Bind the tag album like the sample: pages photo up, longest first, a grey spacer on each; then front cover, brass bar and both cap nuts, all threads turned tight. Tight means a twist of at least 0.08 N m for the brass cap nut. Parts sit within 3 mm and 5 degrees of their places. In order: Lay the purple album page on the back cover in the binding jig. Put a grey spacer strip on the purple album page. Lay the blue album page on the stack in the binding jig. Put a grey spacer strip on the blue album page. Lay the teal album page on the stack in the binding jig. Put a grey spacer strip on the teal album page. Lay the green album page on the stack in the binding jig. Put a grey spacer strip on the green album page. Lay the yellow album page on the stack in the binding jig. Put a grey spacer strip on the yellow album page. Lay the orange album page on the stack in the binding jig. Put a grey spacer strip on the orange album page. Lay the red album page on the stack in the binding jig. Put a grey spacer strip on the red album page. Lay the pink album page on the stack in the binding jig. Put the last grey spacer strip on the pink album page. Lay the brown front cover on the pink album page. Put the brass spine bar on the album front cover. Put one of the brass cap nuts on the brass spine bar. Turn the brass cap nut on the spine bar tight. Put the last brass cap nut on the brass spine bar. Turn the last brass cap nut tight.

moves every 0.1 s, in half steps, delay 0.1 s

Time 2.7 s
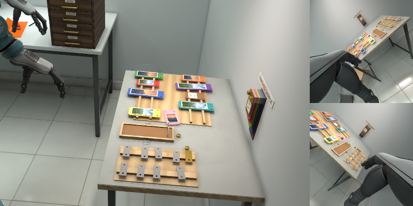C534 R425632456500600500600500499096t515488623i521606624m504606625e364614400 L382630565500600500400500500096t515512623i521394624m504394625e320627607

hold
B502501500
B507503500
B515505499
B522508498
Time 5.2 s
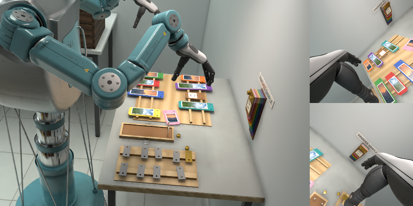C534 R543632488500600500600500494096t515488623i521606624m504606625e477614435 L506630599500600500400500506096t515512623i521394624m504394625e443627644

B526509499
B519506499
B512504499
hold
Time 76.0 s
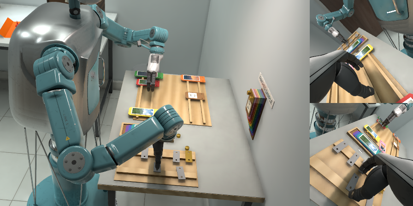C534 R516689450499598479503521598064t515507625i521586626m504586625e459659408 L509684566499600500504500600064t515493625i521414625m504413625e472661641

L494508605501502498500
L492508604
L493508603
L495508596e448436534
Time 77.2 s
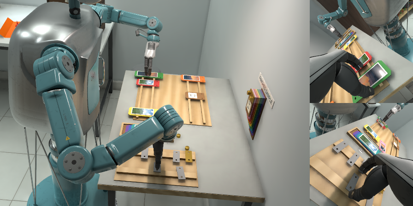C534 R516689450499598479503521598064t515507625i521586626m504586625e459658408 L507690609500600500505500600064t515493625i521414625m504413625e446639660

R502498513507498500500
R502496524512498500500
R504496537514498499500
R503498546516498500500
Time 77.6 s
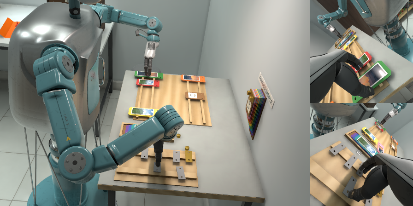C534 R517689454500599484503516599064t515507625i521586626m504586625e459659409 L507690609500600500505500600064t515493625i521414625m504413625e446639660

R504502549516496500500
R505504542516496500500
R503504530516498500500
R502504520516498500500
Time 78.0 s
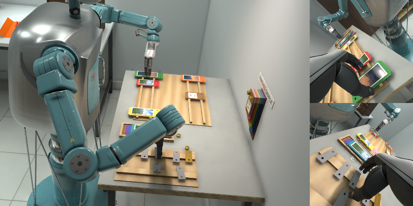C534 R517689464500600496500504600064t515507625i521586626m504586625e461663412 L507690609500600500505500600064t515493625i521414625m504413625e446639660

R501502510
R501500503504500500500
hold
hold
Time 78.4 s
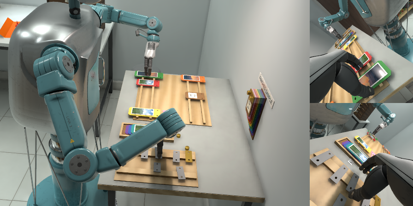C534 R518690466500600503500497600064t515507625i521586626m504586625e461665414 L507690609500600500505500600064t515493625i521414625m504413625e446639660

R497518501498498499500
R496536502496498500500
R498534503
R502522501498500499500
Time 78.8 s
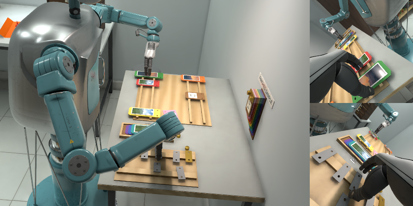C534 R517694466500600501499499600064t515507625i521586626m504586625e460666414 L507690609500600500505500600064t515493625i521414625m504413625e446639660

R500512500
hold
hold
Rt500503500i500498500m500497500
Rt500505500i500496500m500495500
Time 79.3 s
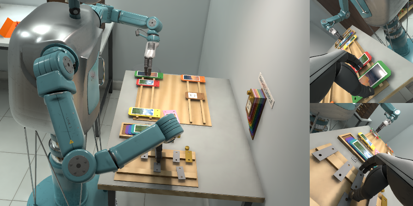C534 R517696466500600500499500600065t515507624i521586626m504586625e459666414 L507690609500600500505500600064t515493625i521414625m504413625e446639660

Ri500496500m500495500
Rt500505500i500496500m500495500
Rt500504500i500496500
Ri500498500m500499500
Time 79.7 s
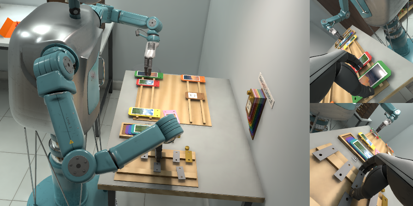C534 R517696466500600500499500600056t515511624i521582626m504581626e459667414 L507690609500600500505500600064t515493625i521414625m504413625e446639660

R500498500
R500488500t500505500i500498500m500498500
R502474501
R505460515500502500500
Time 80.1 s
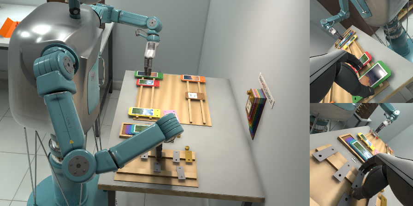C534 R517695466500600501499499600055t515511625i521581626m504581626e459666414 L507690609500600500505500600064t515493625i521414625m504413625e446639660

R510450531
R518450557500502500500
R526454578500504500500
R529470589
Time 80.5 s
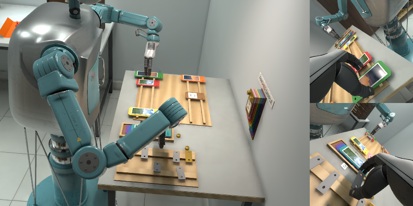C534 R520685475500600500500500600055t515511625i521581626m504581626e466665417 L507690609500600500505500600064t515493625i521414625m504413625e446639660

R529486589500504500500
R525498577
R519504559503504499500
R510512534
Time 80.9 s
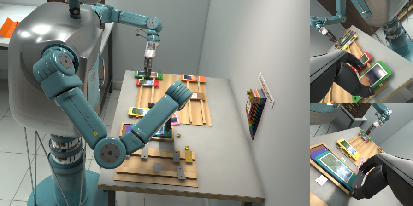C534 R526682492500600500503500600055t515511625i521581626m504581626e478666429 L507690609500600500505500600064t515493625i521414625m504413625e446639660

R505516512501502498500
hold
R500504500
hold
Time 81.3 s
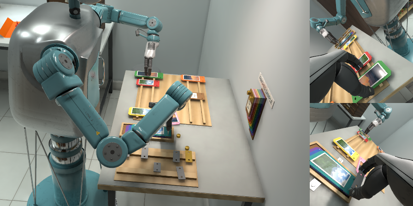C534 R527684496501600501504499600055t515511625i521581626m504581626e479667431 L507690609500600500505500600064t515493625i521414625m504413625e446639660

R500500500
hold
R500502500
R501506498
R501508498
R500506500
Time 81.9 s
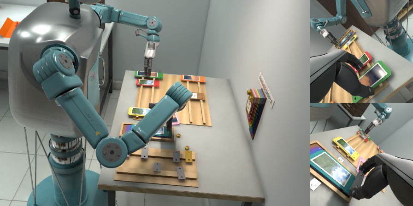C534 R527685495501600501504499600055t515511625i521581626m504581626e479667431 L507690609500600500505500600064t515493625i521414625m504413625e446639660

R500506500
R500506500
hold
hold
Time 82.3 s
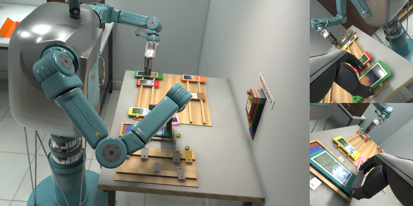C534 R527686495501600501504499600055t515511625i521581626m504581626e478668431 L507690609500600500505500600064t515493625i521414625m504413625e446639660

hold
R500504500
R500506500
R500508500
R502506501
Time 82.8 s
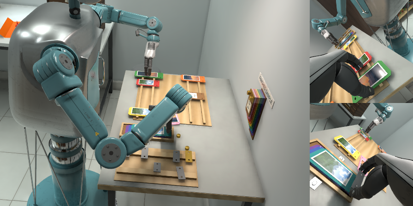C534 R527687495501600501504499600055t515511625i521581626m504581626e478668431 L507690609500600500505500600064t515493625i521414625m504413625e446639660

hold
R500500500
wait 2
R500504500
R500510500
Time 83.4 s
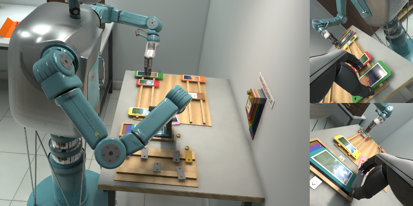C534 R527688495501600501504499600055t515511625i521581626m504581626e478668431 L507690609500600500505500600064t515493625i521414625m504413625e446639660

R500514500
R500514500
R500516500
R500520500
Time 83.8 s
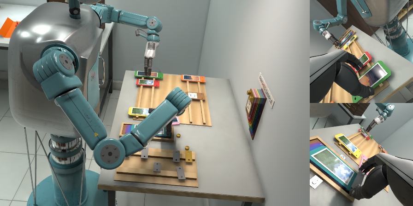C534 R527690495501600501504499600055t515511625i521581626m504581626e477669431 L507690609500600500505500600064t515493625i521414625m504413625e446639660

R500520500
R500516500t500503500i500499500m500498499
Rt500501500m500499500
Rt500499500i500501500m500501500
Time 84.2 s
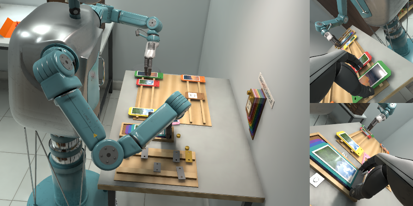C534 R527694495501600501504499600055t515511625i521581626m504581626e476670432 L507690609500600500505500600064t515493625i521414625m504413625e446639660

Rt500498500i500502500m500502500
Rt500498500i500502500m500502500
Rt500497500i500503500m500503500
Rt500495500i500504500m500504500
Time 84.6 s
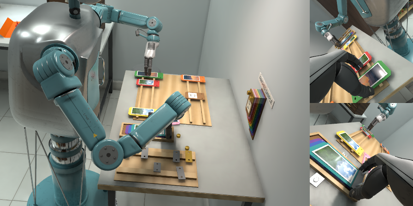C534 R527694495501600501504499600058t515510625i521583626m504583626e476670432 L507690609500600500505500600064t515493625i521414625m504413625e446639660

Rt500495500i500503500m500503500
R500502500
Rt501500500m500502500
R500498500t500501500
R500484500
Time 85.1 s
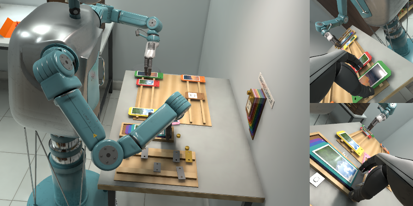C534 R527694495501600501504499600065t515506625i521586626m504585625e476670432 L507690609500600500505500600064t515493625i521414625m504413625e446639660

R500466500m500502500
R500444500m500501500
R500434493
R492448463497500501500e506482482
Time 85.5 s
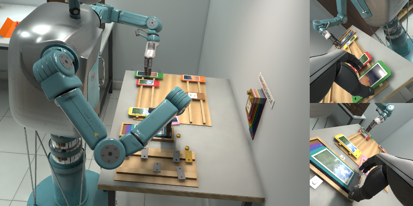C534 R527688495501600501504499600066t515506625i521586626m504587626e478668431 L507690609500600500505500600064t515493625i521414625m504413625e446639660

R483472430495500501500m500499500
R478492411492500502500
R477504408488500500500
R477514408487500502500
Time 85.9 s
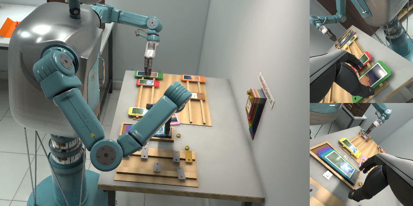C534 R524680482500600497504503600065t515506625i521586626m504587626e475664424 L507690609500600500505500600064t515493625i521414625m504413625e446640660

R477518408487500502500
R477522412487500502500
R480522419488500500500
R484522433488500500500
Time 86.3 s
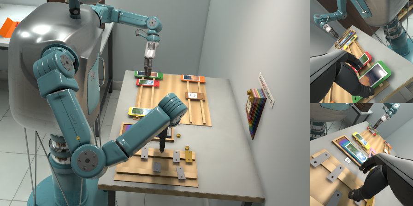C534 R519684462500599488504512599065t515506625i521586626m504587626e465661413 L507690609500600500505500600064t515493625i521414625m504413625e446640660

R486520448487500502500
R493518468490500501500
R498518487493500500500
R499512497495500501500
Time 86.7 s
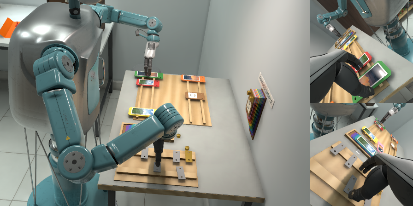C534 R516688451499598481504519598065t515506625i521586626m504587626e459658408 L507690609500600500505500600064t515493625i521414625m504413625e446640660

hold
hold
L502518501
L503534502
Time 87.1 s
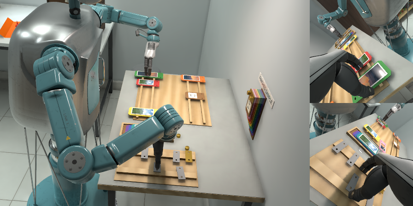C534 R516689450499598478504522598065t515506625i521586626m504587626e459658408 L507690609500600500505500600064t515493625i521414625m504413625e446640660

L503534499
L500524500
L500510500
hold
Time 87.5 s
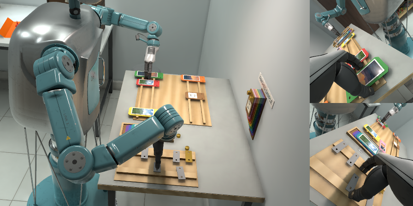C534 R516689450499598478504522598065t515506625i521586626m504587626e459658408 L507696609500600500505500600064t515493625i521414625m504413625e447642659

hold
L500500500t500499500i500502500m500503500
Lt500496500i500505500m500505500
Lm500505500
L500500500501500503500i500505500m500505500
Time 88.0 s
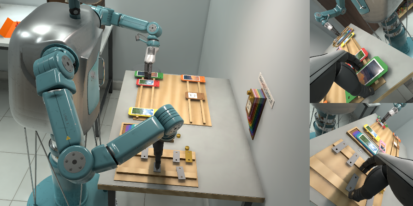C534 R516689450499598478504522598065t515506625i521586626m504587626e459658408 L507696609500600500505500600061t515492625i521416625m504415625e447642659

Lt500497500m500504500
L500500500500500500500t500500499i500501500m500501500
L500498500t500497500i500501500
L500488500
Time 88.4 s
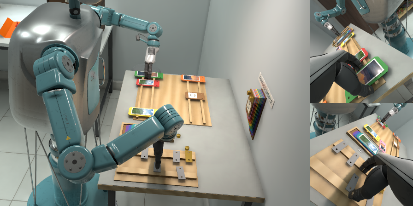C534 R516689450499598478504522598065t515506625i521586626m504587626e459658408 L507697609499600500505500600056t515490625i521419626m504419625e447642659

L499478497t500495500i500503500m500501500
L499470481m500502500
L501468459
L504474430
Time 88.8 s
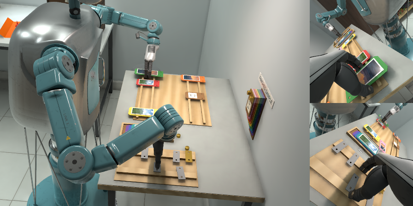C534 R516689450499598478504522598065t515506625i521586626m504587626e459658408 L507692607500600500505500600055t515489625i521419626m504419626e448641659

L505486408
L505490396
L504490394
L503490395
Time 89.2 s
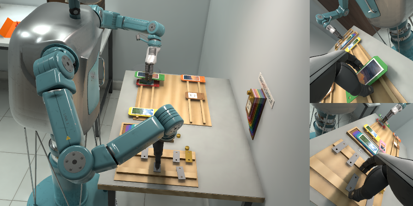C534 R516689450499598478504522597065t515506625i521586626m504587626e459658408 L508689589499600500505500600055t515489624i521419626m504419626e456649655

L503492395
L503492395
L503490395
L503490395
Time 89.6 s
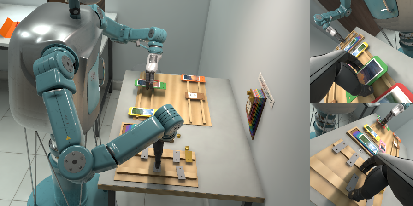C534 R516689450499598478504522597065t515506625i521586626m504587626e459658408 L509687567499600501505499600055t515489624i521420626m504419626e471661642

L503490395
L503492395
L503492395
L503490395
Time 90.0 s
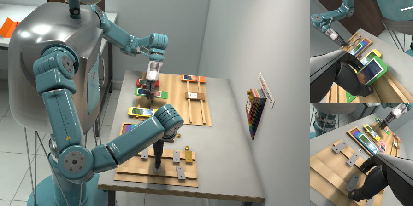C534 R516689450499598478504522597065t515506625i521586626m504587626e459658408 L509685544499600501505500600055t515489624i521420626m504419626e485668624

L505490396e540510403
L503492395
L503494395
L503496400
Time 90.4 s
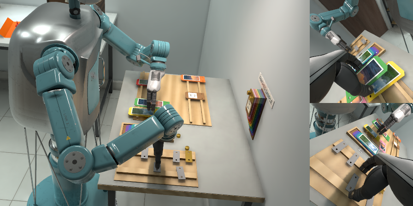C534 R516689450499598478504522597065t515506625i521586626m504587626e459658408 L510683521499600500505500600055t515489624i521420626m504419626e494670603

L503498407
L503500423
L503502439
L501508463
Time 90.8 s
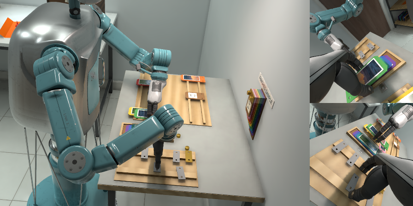C534 R516689450499598478504522598065t515506625i521586626m504587626e459658408 L511682501499600501505499600055t515489624i521419626m504419626e499667585

L500512484
L500508496
L500502500498500499500
hold
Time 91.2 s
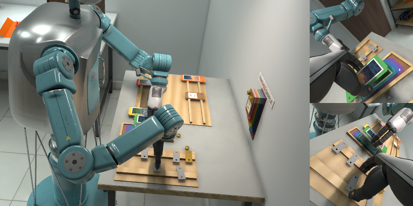C534 R516689450499598478504522598065t515506625i521586626m504587626e459658408 L511684496499600500505500600055t515489624i521420626m504419626e498667581

hold
L502502501
L504504500
L503506499
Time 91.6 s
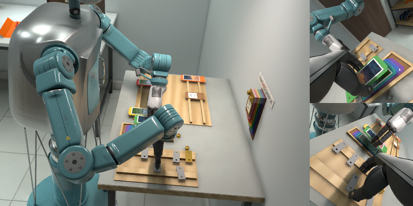C534 R516689450499598478504522598065t515506625i521586626m504587626e459658408 L511684496500600500505500600055t515489624i521420626m504419626e498667582

L500506500
L499506502
L500506500
hold
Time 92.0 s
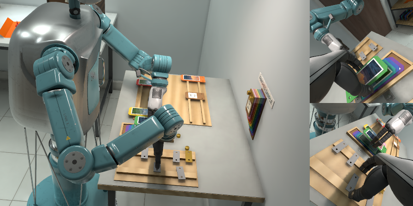C534 R516689450499598478504522598065t515506625i521586626m504587626e459658408 L511686496500600500505500600055t515489624i521420626m504419626e498668582

hold
hold
L500506500
L500512500
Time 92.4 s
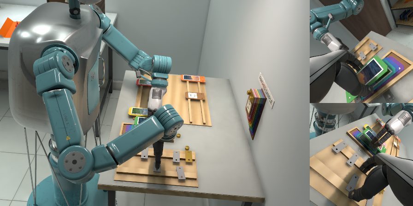C534 R516689450499598478504522598065t515506625i521586626m504587626e459658408 L511686496500600500505500600055t515489624i521419626m504419626e498668582

L499518502
L500520500
L500522500
L500522500
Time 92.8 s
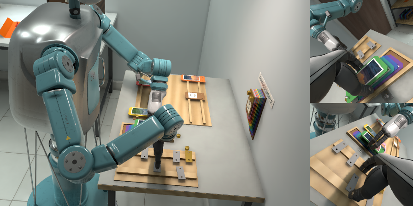C534 R516689450499598478504522598065t515506625i521586626m504587626e459658408 L511690496500600500505500600055t515489624i521420626m504419626e497669583

L500518500
L500514500t500497500i500502500
Lt500499500i500501500m500501500
Lt500501500i500499500m500499500
